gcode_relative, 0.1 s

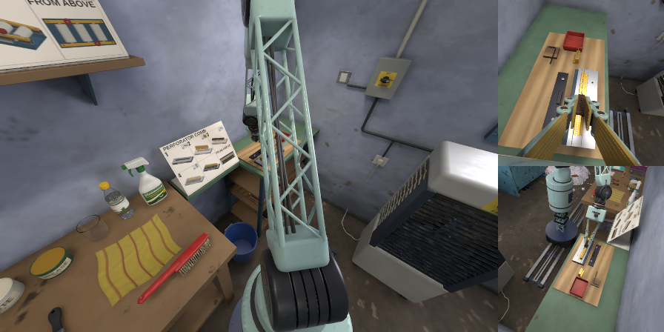R 566 -639 958, 1 -52 -85, -100 -1 0, 15. Base. Camera 36 147 1600, 50 -57 -65, -75 -66 0

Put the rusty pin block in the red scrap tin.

G91 G1 X1.7 Y-6.4 Z8.5 A0.0 B0.0 C0.0 S0.5
